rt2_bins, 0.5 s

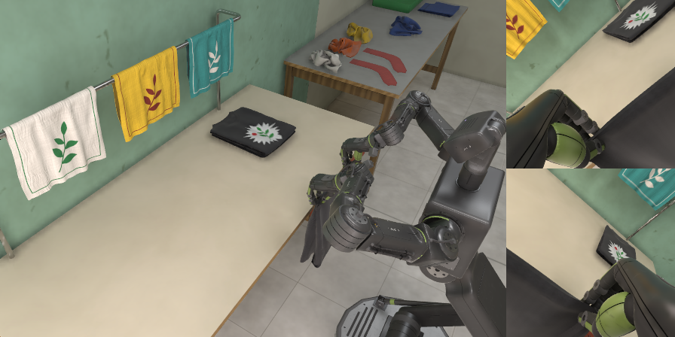R 417 -111 990, 11 -1 -99, 99 -1 11, 2, tips 14 31 124, 21 48 125, 2 48 126, -13 48 122, -28 49 109. L 421 115 990, 12 -2 -99, -98 15 -12, 2, tips 19 -33 125, 22 -51 126, 2 -49 126, -13 -47 122, -28 -49 110. Base. Camera 76 1132 1968, 40 -66 -63, -84 -54 3

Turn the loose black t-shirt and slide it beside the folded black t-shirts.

0 127 128 73 128 139 128 255 128 128 128 128 128 128 128 128 128 128 128 128 128 128 128 128 128 73 130 138 128 255 128 128 128 128 128 128 128 128 128 128 128 128 128 128 128 128 128 128
